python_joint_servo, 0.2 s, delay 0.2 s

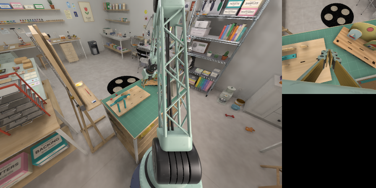R joints 44 42 114 83 14 -104, 683 -516 103, 43 -9 -90, -33 -94 -6, 3. Torso joints 164. Camera 40 152 770, 53 -52 -67, -70 -72 0
arm.servo_j([0.764, 0.729, 1.986, 1.448, 0.238, -1.813])
arm.gripper.move(0.003)
torso.move(0.164)

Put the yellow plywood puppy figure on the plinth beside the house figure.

arm.servo_j([0.683, 0.734, 1.965, 1.483, -0.053, -1.769])
arm.gripper.move(0.000)
